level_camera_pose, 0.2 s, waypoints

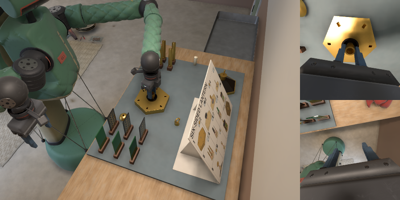R -393 644 422, 0 100 0, -30 0 -96, 72. L -20 846 782, 0 100 -1, 51 0 86, 28. Base. Camera 918, -3 75 66, 100 3 0
R402661356500600500470500404072 L495711446500600499551500586028 B500500500

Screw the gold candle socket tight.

L495711446500600499584500554000
